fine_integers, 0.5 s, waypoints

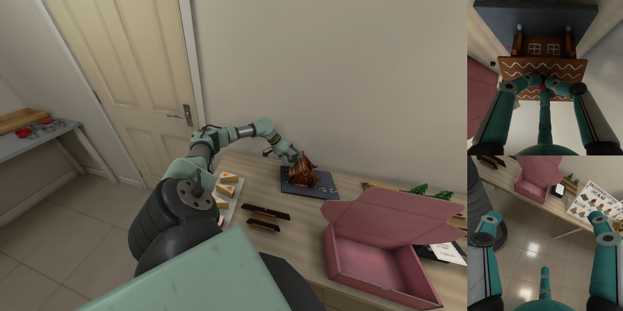R 235 -399 1253, 59 48 -65, 63 -78 0, 142, tips 0 -82 147, 71 41 147, -71 41 147. L 597 445 926, 54 -46 -71, 26 89 -37, 10, tips 0 8 146, 14 -8 146, -13 -8 146. Base. Head 62 40. Camera 63 75 1447, 36 68 -64, 88 -47 0
23507,-39863,125270,-24742,-8805,-11355,14210,0,-8184,14667,7071,4081,14673,-7073,4082,14673,59740,44478,92559,1770,24345,-5966,1011,0,821,14585,1374,-764,14605,-1316,-768,14582,0,0,0,10831,6996

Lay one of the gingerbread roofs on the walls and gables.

23494,-39862,125275,-24744,-8797,-11340,14210,0,-8180,14669,7068,4079,14675,-7068,4079,14675,60475,43937,91726,1765,24339,-5968,1191,100,-884,13581,-1620,538,12507,1576,342,12584,8,-8,2,10828,6996
